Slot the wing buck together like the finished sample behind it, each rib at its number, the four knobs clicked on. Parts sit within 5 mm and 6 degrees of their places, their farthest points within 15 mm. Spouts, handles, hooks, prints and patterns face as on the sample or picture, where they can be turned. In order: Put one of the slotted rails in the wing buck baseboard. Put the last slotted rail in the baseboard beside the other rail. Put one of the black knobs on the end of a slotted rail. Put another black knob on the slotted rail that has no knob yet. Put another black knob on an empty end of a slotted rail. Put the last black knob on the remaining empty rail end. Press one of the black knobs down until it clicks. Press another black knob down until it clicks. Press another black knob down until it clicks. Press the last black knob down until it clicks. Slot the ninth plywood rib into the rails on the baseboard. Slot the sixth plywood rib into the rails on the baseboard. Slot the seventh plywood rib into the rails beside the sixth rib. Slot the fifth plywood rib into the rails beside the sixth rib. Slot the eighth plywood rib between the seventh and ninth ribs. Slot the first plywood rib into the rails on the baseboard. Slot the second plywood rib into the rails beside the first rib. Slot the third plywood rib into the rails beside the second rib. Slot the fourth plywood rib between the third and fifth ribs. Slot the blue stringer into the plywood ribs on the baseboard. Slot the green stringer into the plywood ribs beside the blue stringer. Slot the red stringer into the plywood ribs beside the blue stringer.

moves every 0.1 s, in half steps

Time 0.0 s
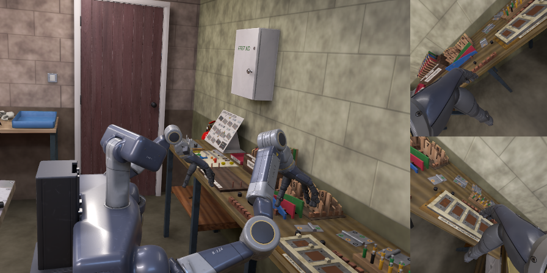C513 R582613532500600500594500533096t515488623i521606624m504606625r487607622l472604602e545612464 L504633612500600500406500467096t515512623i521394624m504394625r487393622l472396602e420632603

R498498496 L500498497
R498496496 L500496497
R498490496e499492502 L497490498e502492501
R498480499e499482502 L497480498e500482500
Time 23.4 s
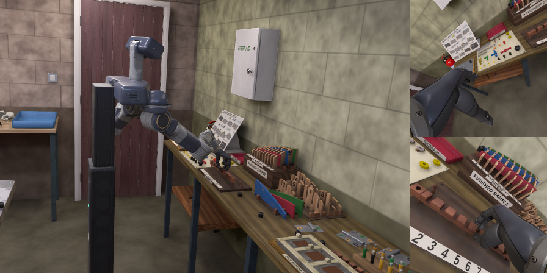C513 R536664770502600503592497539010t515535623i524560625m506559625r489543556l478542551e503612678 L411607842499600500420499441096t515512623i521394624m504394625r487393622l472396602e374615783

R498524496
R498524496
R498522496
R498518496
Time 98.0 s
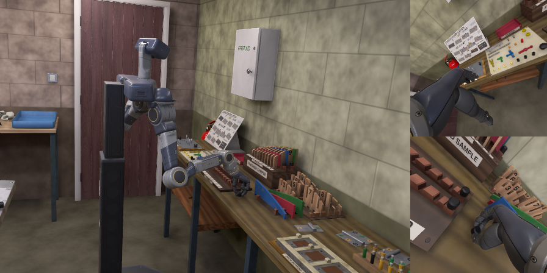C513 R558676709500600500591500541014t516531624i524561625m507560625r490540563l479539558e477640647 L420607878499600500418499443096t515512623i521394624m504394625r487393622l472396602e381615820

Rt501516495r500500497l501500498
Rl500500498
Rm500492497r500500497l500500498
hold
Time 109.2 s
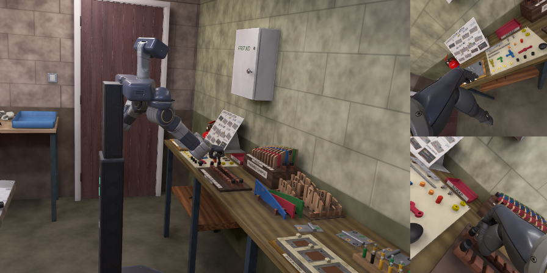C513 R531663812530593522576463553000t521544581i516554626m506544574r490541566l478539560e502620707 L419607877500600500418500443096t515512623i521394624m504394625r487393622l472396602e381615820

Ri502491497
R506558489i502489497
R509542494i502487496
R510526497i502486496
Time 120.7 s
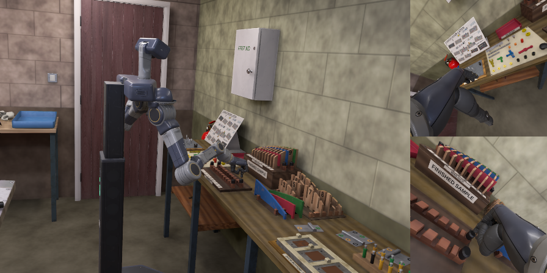C513 R561660734530594514586467539000t521544581i518547624m506544574r490541566l478539560e491633644 L420607878499600500418499443096t515512623i521394624m504394625r487393622l472396602e381615820

hold
R500500497
hold
hold
hold
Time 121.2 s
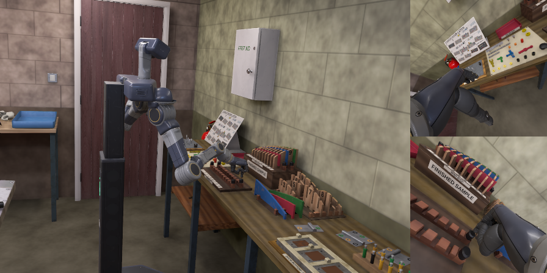C513 R561660733530594514586467539000t521544581i518547624m506544574r490541566l478539560e491633644 L420607878499600500418499443096t515512623i521394624m504394625r487393622l472396602e381615820

hold
hold
R498500496
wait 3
R497510498e500500497
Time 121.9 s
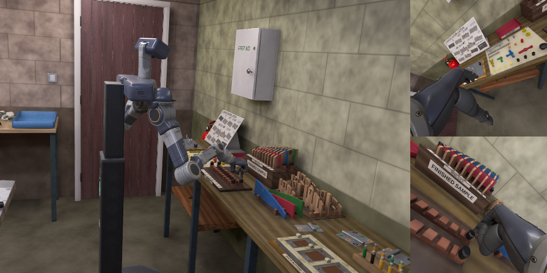C513 R561660733530594514586467539000t521544581i518547624m506544574r490541566l478539560e491633644 L420607878499600500418499443096t515512623i521394624m504394625r487393622l472396602e381615820

R495520496
R495522494
R493526492
R493536492i500499500
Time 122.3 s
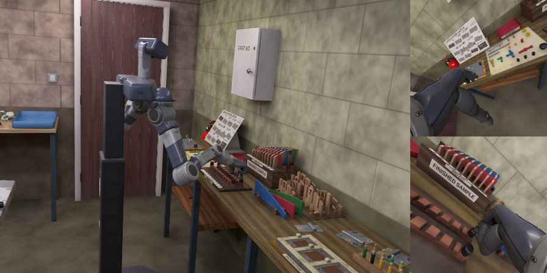C513 R560662733531594515585465539000t521544581i517550625m506544574r490541566l478539560e488634643 L420607878499600500418499443096t515512623i521394624m504394625r487393622l472396602e381615820

R493546492i500497499
R495554494
R496560492
R500560493i501493498
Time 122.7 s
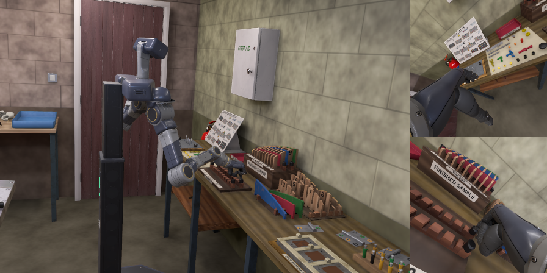C513 R558663732534592517584462539000t521544581i516557627m506544574r490541566l478539560e484635643 L419607877500600500418500443096t515512623i521394624m504394625r487393622l472396602e381615820

Ri501492498
R510544497i501490498
R513526500i501489497e526490505
R516508502493502510500i502488496e535484504
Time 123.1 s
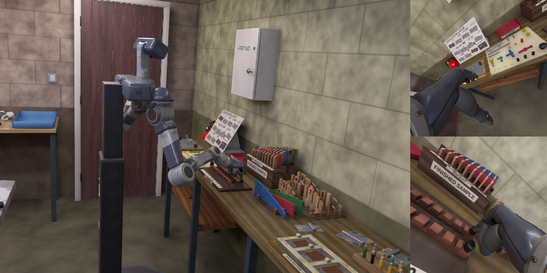C513 R559663733533593517584463539000t521544581i516555627m506544574r490541566l478539560e486635643 L419607877500600500418500443096t515512623i521394624m504394625r487393622l472396602e381615820

R516490502i502487496
R508480499i502489496
R498474499i501492497
R494480498i500501501
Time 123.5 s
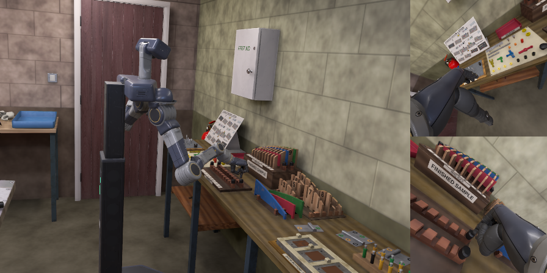C513 R561659733530594514586467539000t521544581i518542622m506544574r490541566l478539560e491632644 L421607878499600500418499443096t515512623i521394624m504394625r487393622l472396602e381615820

Ri499505502
hold
hold
Ri500502501
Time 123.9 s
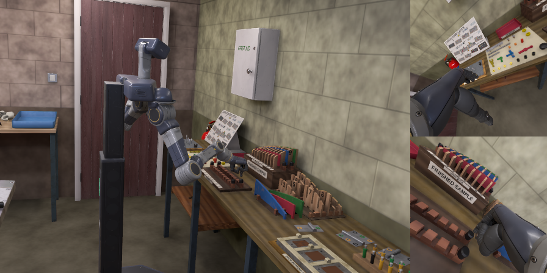C513 R561658733530594514586467539000t521544581i517547624m506544574r490541566l478539560e492632644 L420607878499600500418499443096t515512623i521394624m504394625r487393622l472396602e381615820

hold
hold
R500482497
R500462497
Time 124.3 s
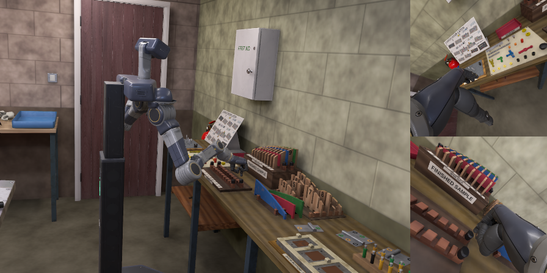C513 R561657733530594514586466539000t521544581i518547624m506544574r490541566l478539560e492632644 L420607878499600500418499443096t515512623i521394624m504394625r487393622l472396602e381615820

R500438497
R500422497e541470498
R498414499e548462499
R500414497e548462503
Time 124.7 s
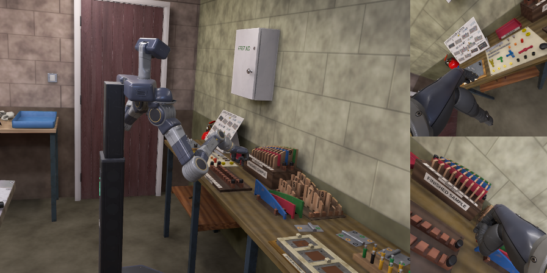C513 R561641733530594514586466539000t521544581i518547624m506544574r490541566l478539560e500626643 L420607878499600500418499443096t515512623i521394624m504394625r487393622l472396602e381615820

R500424497
R498438499
R498456499
R498474496
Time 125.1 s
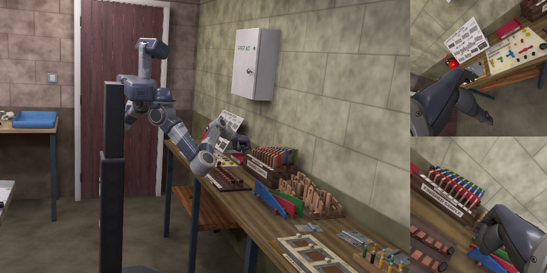C513 R561627733530594514586466539000t521544581i518547624m506544574r490541566l478539560e507620645 L420607878499600500418499443096t515512623i521394624m504394625r487393622l472396602e381615820

R498488496
hold
R500498497
hold
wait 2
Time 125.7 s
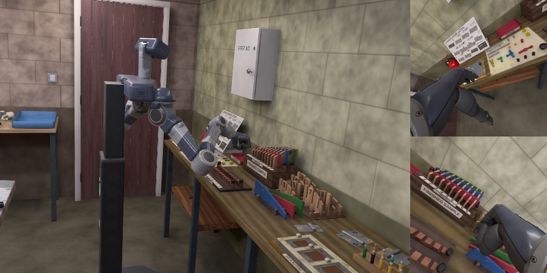C513 R561626733530594514586467539000t521544581i518547624m506544574r490541566l478539560e508619645 L420607878499600500418499443096t515512623i521394624m504394625r487393622l472396602e381615820

B503501500
B512503500
B524506500
B535508499
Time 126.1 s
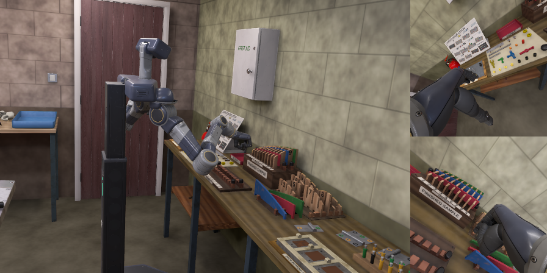C513 R564625735531594514585466539000t521544581i518547624m506544574r490541566l478539560e512619648 L423607880500600500418500443096t515512623i521394624m504394625r487393622l472396602e386615823

B544510499
B550512499
B553512499
B551512499
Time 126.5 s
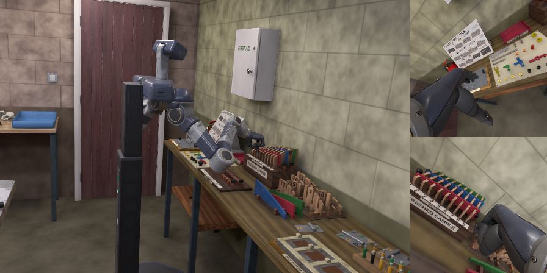C513 R584626748530594514586467539000t521544581i518547624m506544574r490541566l478539560e530619659 L444607892499600500417499444096t515512623i521394624m504394625r487393622l472396602e405615835

B546511499
B538509499
B528506500
B516504500
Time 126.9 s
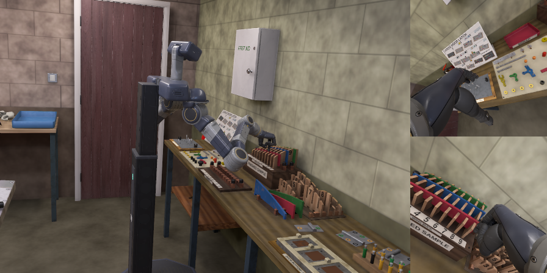C513 R599626757530594514586467539000t521544581i518547624m506544574r490541566l478539560e545619668 L459607902499600500417499444096t515512623i521394624m504394625r487393622l472396602e419615844

hold
hold
hold
hold
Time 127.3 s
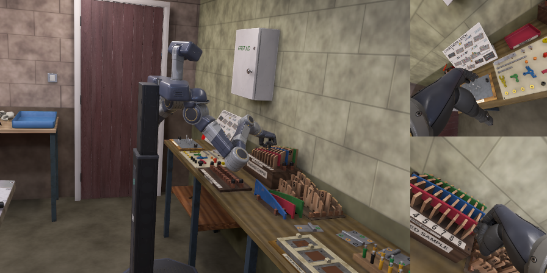C513 R599625757531594514586466539000t521544581i518547624m506544574r490541566l478539560e546619669 L459607902500600500417500444096t515512623i521394624m504394625r487393622l472396602e420615845

hold
hold
hold
hold
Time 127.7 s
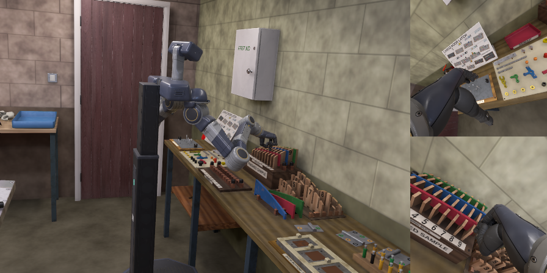C513 R600626758530594514586467539000t521544581i518547624m506544574r490541566l478539560e546619669 L460607903499600500417499444096t515512623i521394624m504394625r487393622l472396602e421615845

hold
hold
Rt500500501i499503501
Rt500500512i499514504m500500508
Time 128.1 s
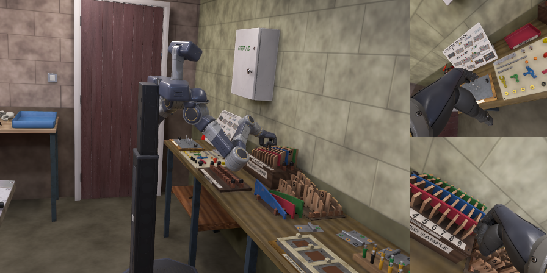C513 R599626757530594514586467539000t521544581i517548624m506544574r490541566l478539560e546619669 L460607902499600500417499444096t515512623i521394624m504394625r487393622l472396602e421615845

Rt497486535i501530505m499507528
Rt495459542i502547501m499533546l501500500
Rt495449529i504543497m500557540
Rt497458509i506530495m501549521
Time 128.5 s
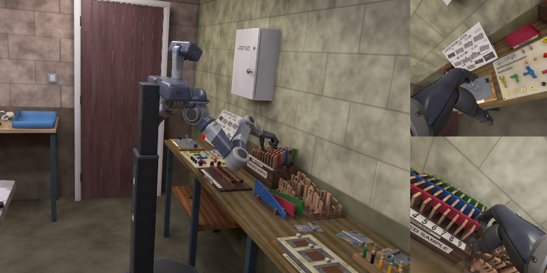C513 R600626757530594514586467539058t516510625i519592628m505573621r490541566l478539560e546619669 L460607903499600500417499444096t515512623i521394624m504394625r487393622l472396602e421615845

Rt499478498m501533504
Ri503507498
hold
hold
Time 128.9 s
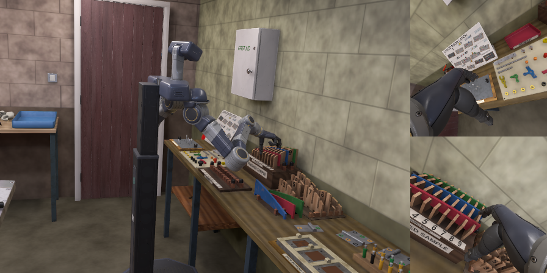C513 R600626757530594514586467539096t515488623i524606624m506605625r490541566l478539560e546619669 L460607903499600500417499444096t515512623i521394624m504394625r487393622l472396602e421615845

hold
R500480497t500511501i500494501m500493500
R505464494t500517501i500488501m500487500
R528482476493502502500t500516501i500487500m500487500
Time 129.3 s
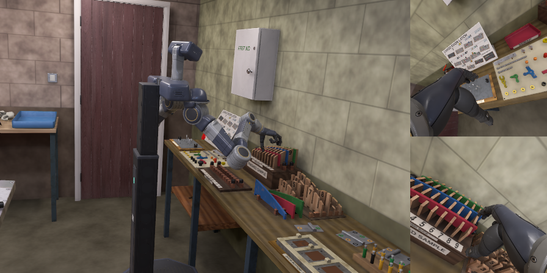C513 R601621757530594513586467539080t515501624i524596626m506596625r490541566l478539560e548617670 L460607903499600500417499444096t515512623i521394624m504394625r487393622l472396602e421615845

R554510458488504506500t500514500i500489499m501487500
R569528447485506506500t500514500i500489500m501488500e508478483
R573536445485506506500t500513500i500487500m500488500
R571538445485506506500t500512500i500487500m500488500
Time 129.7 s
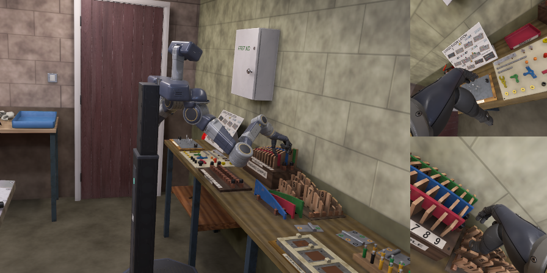C513 R616628745525597501589476538049t515517624i524581625m506581625r490541566l478539560e550613667 L460607902499600500417499444096t515512623i521394624m504394625r487393622l472396602e421615845

R571538445485508506500t500510500i500488500m500488500
R572538447484508505500t500508500i500488500m500488500
R571538448484506505500t500508500i500489500m500488500e518476503
R569538447485506506500t500499500i500499500m500499500
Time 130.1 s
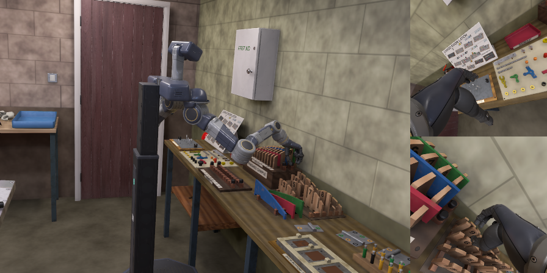C513 R632637733520597488592486536025t515527624i524566625m506566625r490541566l478539560e553609667 L460607903499600500417499444096t515512623i521394624m504394625r487393622l472396602e421615845

R568538449485506506500t500507498i500497499m500497499r500500498l501500498
R558534456488504506500t500503500i500496500m500497500r500499500l501500500
R545530463490504503500t500503500i500496500
R527526478494502501500t500501501i500497501r500500501
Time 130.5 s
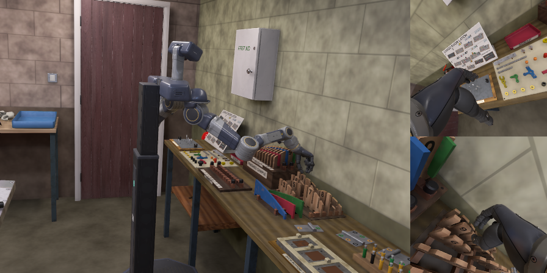C513 R644645724515597479594493534019t515530624i524564625m506564625r490540566l479539560e556606670 L460607902499600500417499444096t515512623i521394624m504394625r487393622l472396602e421615845

R510522490t500503500i500499500m500498500l500500499
R500514497t501510497i499495498m500495498r500500498l500500498
Rt500502500i500498500m500499500r500500499l500500499
Rt499498501i500501501m500501501r500500501l500500501
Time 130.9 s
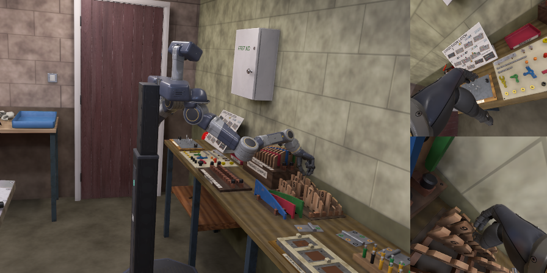C513 R645647724515596478594493534011t516535623i523561625m506561624r490540565l479539559e556607671 L460607902499600500417499444096t515512623i521394624m504394625r487393622l472396602e421615845

Rt499495502r500500501
hold
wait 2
R500512497
R500524497499502502500
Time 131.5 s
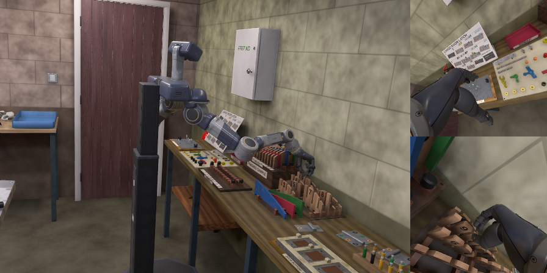C513 R645648724515596478594493534016t515531625i523563626m506563626r490540566l478539560e556607671 L460607902499600500417499444096t515512623i521394624m504394625r487393622l472396602e421615845

R501528498
R501524498e500502503
R500514497
hold
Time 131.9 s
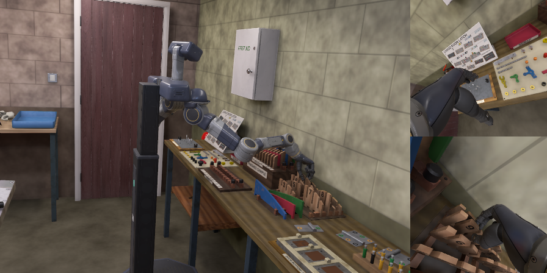C513 R645654724514596478594494533016t515531625i523563626m506563626r490540566l478539560e556608672 L460607903499600500417499444096t515512623i521394624m504394625r487393622l472396602e421615845

hold
Rt500505500i500495500m500495500
Rt500506500i500494500m500494500
Rt500506500i500493500m500494500
Rt500506500i500493500m500494500
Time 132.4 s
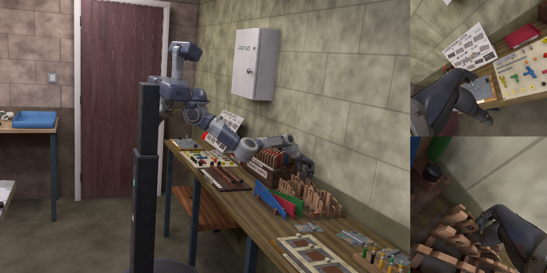C513 R645653724515596478594493533006t515536625i523557626m506557626r490540566l478539560e556608672 L460607903499600500417499444096t515512623i521394624m504394625r487393622l472396602e421615845

Rt500501500i500493500m500494500
Rt500505498i500497498m500498498
Rt501512495i499496497m499496497r500501498l501501498
Rt502519493i498495497m499495496r500500497
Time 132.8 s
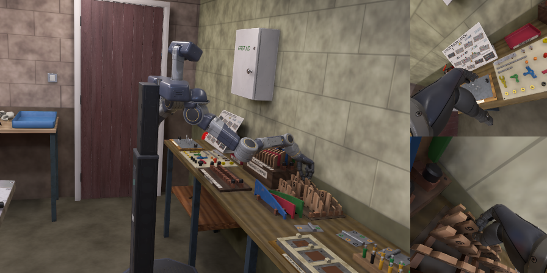C513 R645653724514596478594494533003t515537625i524554626m507555625r490540566l479539559e556608672 L460607903499600500417499444096t515512623i521394624m504394625r487393622l472396602e421615845

Ri498493497r500500497l501500497
Ri498492497m500493497r500500497l501500497
Rt501512496i499493497m500494497r500500497
Rt501509497i499494498m500495498r500500497l500500498
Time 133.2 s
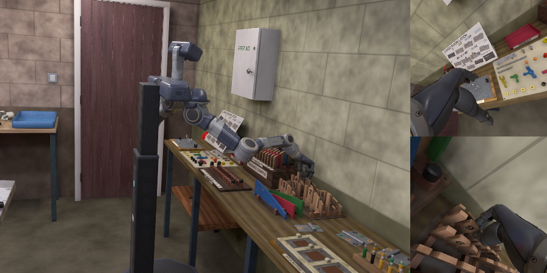C513 R645654724515596478594493533001t515539624i524555625m507555625r490540562l479540556e556608672 L460607902499600500417499444096t515512623i521394624m504394625r487393622l472396602e421615845

Rr500500497l500500498
Rl500500498
Rr500501497l500501498
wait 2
Rr500501499l500501498
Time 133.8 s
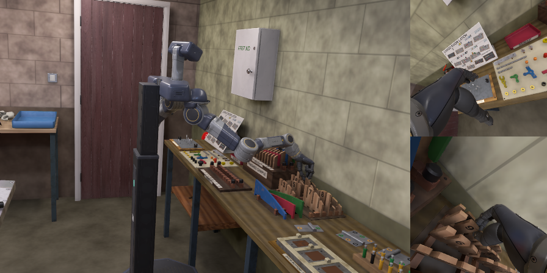C513 R645654724515596478594493533001t515539624i524555626m507555625r490541557l478541552e556608672 L460607902499600500417499444096t515512623i521394624m504394625r487393622l472396602e421615845

R498498499
hold
Rr499501499
R498486499
R498464499
R500436497
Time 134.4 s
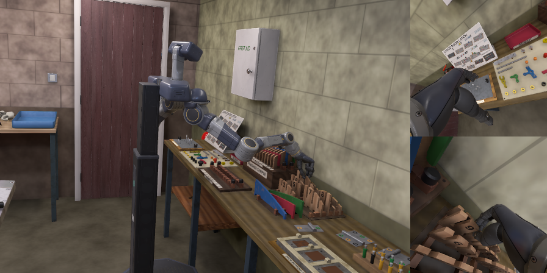C513 R645650724515596478594493533001t515539624i524555626m507555625r490542556l478541551e556607672 L460607902499600500417499444096t515512623i521394624m504394625r487393622l472396602e421615845

R498412496
R488398499500504500500t501512496m499494497r500501500e518454493
R475398504500510500500t501513495i498493497m499493497e516454495
R456416509500518500500t501515495i498492497e513466500
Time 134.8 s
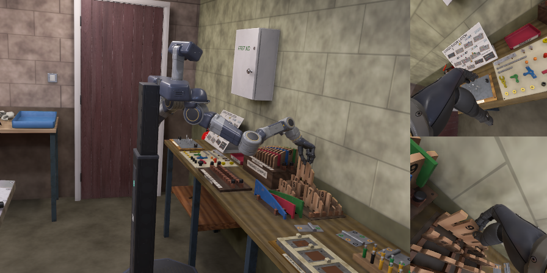C513 R643630724514596477595493530001t515539624i524555626m506555625r490543556l478541551e559598670 L460607902499600500417499444096t515512623i521394624m504394625r487393622l472396602e421615845

R431448516500528500500
R417474521500534500500
R413492520499538502500
R414500518499538502500
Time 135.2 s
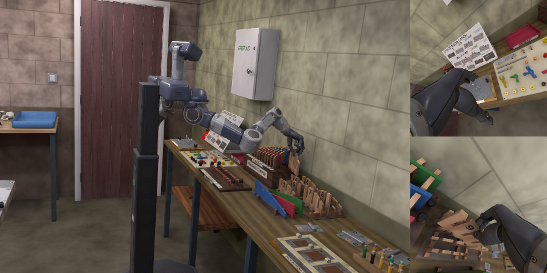C513 R626622728509596475600493506001t515540624i524555626m506555625r490543556l478541551e561598673 L460607902499600500417499444096t515512623i521394624m504394625r487393622l472396602e421615845

R414504518499538502500e508510533
R415506517499538502500e508508536
R415506517502538501500e511496536
R418506519502536501500e526436519
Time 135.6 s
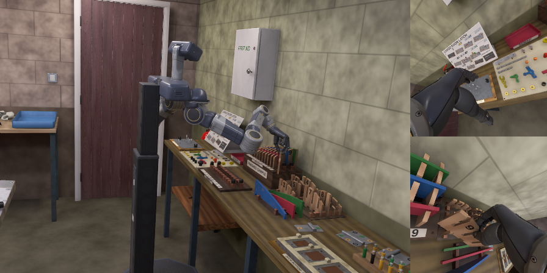C513 R608623732501597474597493478000t515540624i524555626m506555625r490543556l478541551e562599679 L460607903499600500417499444096t515512623i521394624m504394625r487393622l472396602e421615845

R422508517499536502500e536374512
R426508509499538502500e530356520
R424510508500538503500e517380538 Le500504503
R425512507500538503500e507410550
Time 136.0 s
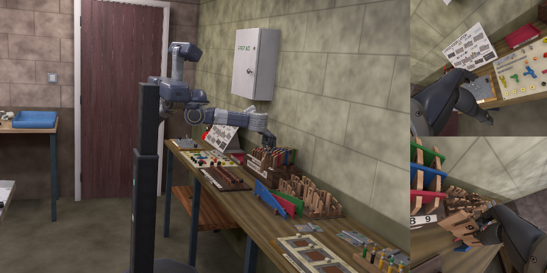C513 R591625736494596474588493453000t515540624i524555626m506555625r490543556l478541551e568573684 L460607903499600500417499444096t515512623i521394624m504394625r487393622l472396602e421615846

R427514508502538501500e503432550
R431518506502540501500e500452550
R432520504500540503500e499468544
R435522504500538503500e499480542
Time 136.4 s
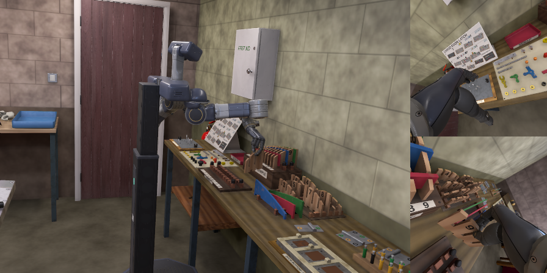C513 R575629737486596477571493430000t515540624i524555626m506555625r490543556l478541551e568561694 L460607903499600500417499444096t515512623i521394624m504394625r487393622l472396602e421615845

R438524503500538500500e497480540
R438524503500538500500e497484538
R437524501502538501500e495482534
R442528501502534501500e493478532
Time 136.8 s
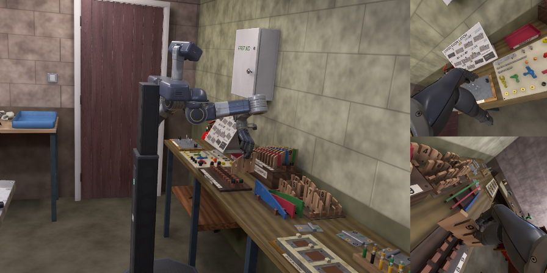C513 R561634739481597482548494413000t515540624i524555626m506555625r490543556l478541551e567557702 L460607903499600500417499444096t515512623i521394624m504394625r487393622l472396602e421615845

R450534500500528503500e492482537
R466536499500522503500e492484534
R483532500e492486527
R494522498500504500500e494492521
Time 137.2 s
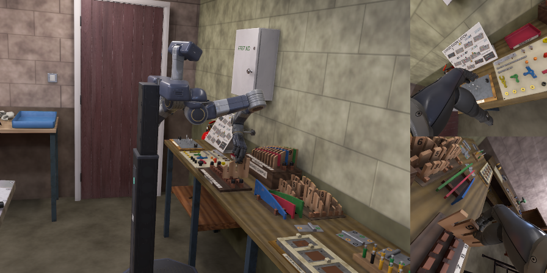C513 R554642739478596486534494406000t515540624i524555626m506555625r490543556l478541551e566553709 L460607903499600500417499444096t515512623i521394624m504394625r487393622l472396602e421615845

R498510496e497496510
hold
hold
hold
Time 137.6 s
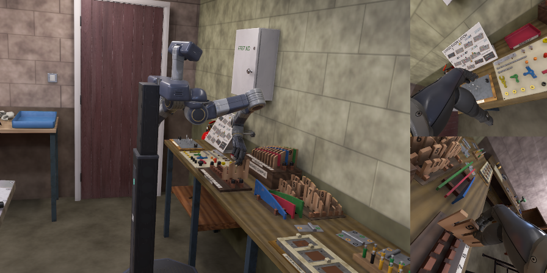C513 R553643739478596486533494406000t515540624i524555626m506555625r490543556l478541551e565553710 L460607903499600500417499444096t515512623i521394624m504394625r487393622l472396602e421615845

hold
R498502499500498500500
R497504500498496499500
R497506500497494498500
